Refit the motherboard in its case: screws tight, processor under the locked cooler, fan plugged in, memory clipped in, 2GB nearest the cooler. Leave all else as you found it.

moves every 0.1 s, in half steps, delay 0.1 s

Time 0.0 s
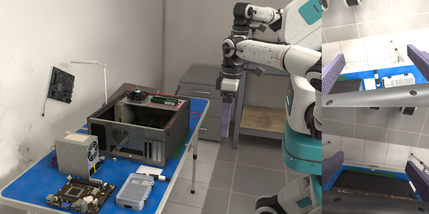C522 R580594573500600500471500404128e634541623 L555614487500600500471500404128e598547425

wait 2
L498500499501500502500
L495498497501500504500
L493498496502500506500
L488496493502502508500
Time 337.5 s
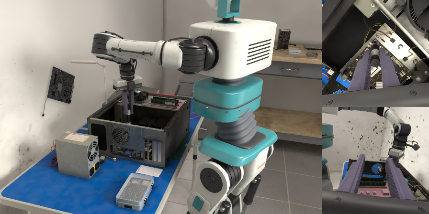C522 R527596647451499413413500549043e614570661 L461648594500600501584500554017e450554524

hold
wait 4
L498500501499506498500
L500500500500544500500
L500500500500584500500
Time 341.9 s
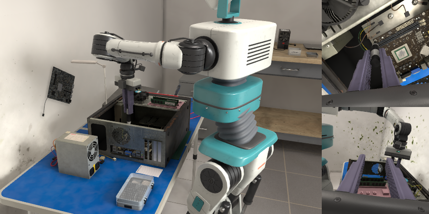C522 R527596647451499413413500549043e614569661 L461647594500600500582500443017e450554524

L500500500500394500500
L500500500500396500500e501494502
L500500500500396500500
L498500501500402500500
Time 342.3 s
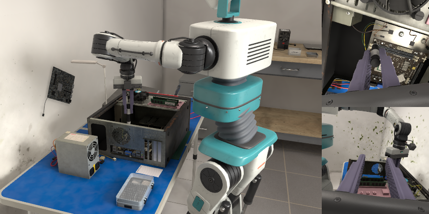C522 R527596647451499413413500549043e614569661 L461647594500600500598500520017e450554524

L500500500500438500500
hold
hold
hold
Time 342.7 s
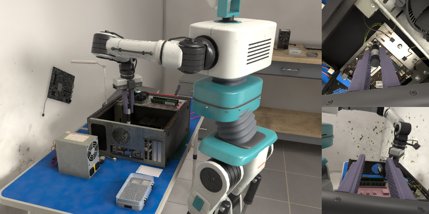C522 R527596647451499413413500549043e614569661 L461647594500600500584500554017e450554524

L500502500
L500504500
L500506500
L500506500
hold
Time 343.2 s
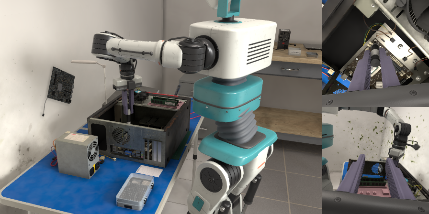C522 R527596647451499413413500549043e614569661 L461648594500600500584500554017e450554524

L500500500
hold
hold
hold
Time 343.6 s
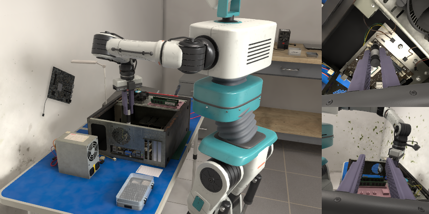C522 R527596647451499413413500549043e614569661 L461648594500600500584500554017e450554524

hold
hold
hold
L500502500
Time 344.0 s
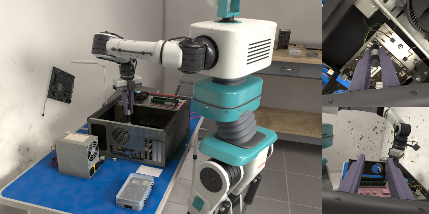C522 R527596647451499413413500549043e614569661 L461648594500600500584500554017e450554524

L500502500500506500500
L500502500500544500500
L500502500500584500500e501500502
Re502506499 L500502500500602500500
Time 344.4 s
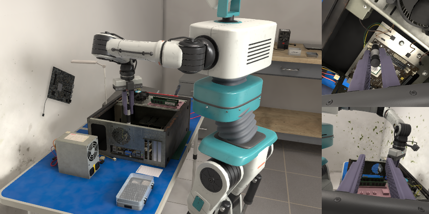C522 R527596647451499413413500549043e614569661 L461648594500600500594500533017e450555524

L500502500500606500500
L502502499500606500500
L502502499500604500500e500500500
L502502499500604500500
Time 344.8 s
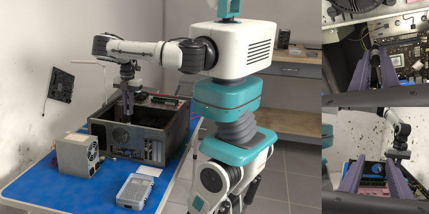C522 R527596647451499413413500549043e614570661 L461648594500600500589500455017e450555524

L499502498500606500500
L499502498500606500500
L499502498500604500500
L499502498500604500500
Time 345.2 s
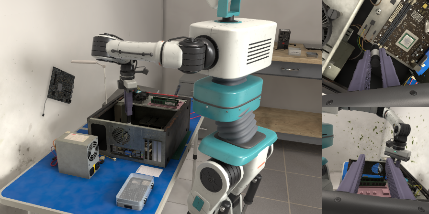C522 R527596647451499413413500549043e614569661 L462648594500600501530501405017e450556523

L498502499500606500500e499500502
L498502501498606501500
L500502500499604502500
L499502498501604502500
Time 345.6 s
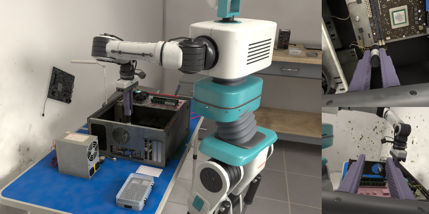C522 R527596647451499413413500549043e614569661 L462649594500600500452500412017e450556524

L498502499500598500500
L498502499500562500500
hold
hold
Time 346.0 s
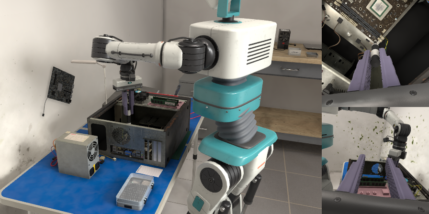C522 R527596647451499413413500549043e614569661 L462649593500600501412500452017e450557523

hold
hold
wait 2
L498496501
L498492501500492500500
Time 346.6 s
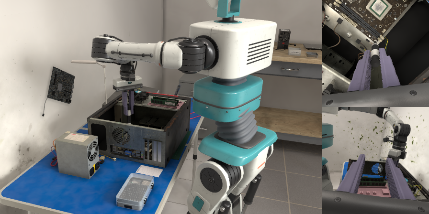C522 R527596647451499413413500549043e614569661 L462649593500600501412500452017e450557523

L500492500500456500500
L501496502500416500500e501490502
L501498502500398500500
L499498502499394498500
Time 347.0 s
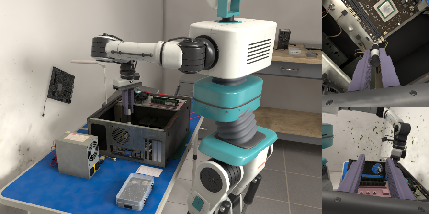C522 R527596647451499413413500549043e614569661 L461647593500600500433500426017e450556523

L500500500499394498500
L502500499500396500500
Re501500502 L500500500500396500500e501492502
L501500502500394500500
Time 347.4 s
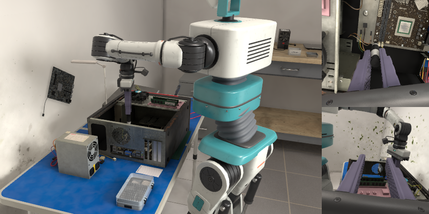C522 R527596647451499413413500549043e614569661 L462647594500600500506500400017e450556523

L501498502500394500500
L500498500500396500500
L500500500500396500500
L500500500500394500500
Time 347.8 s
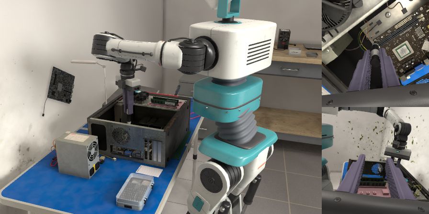C522 R527596647451499413413500549043e614569661 L462647594500600500576500435017e450554524

L500500500500394500500e501494502
Re503508497 L498500501500394500500
L498500501500394500500
L500500500500396500500
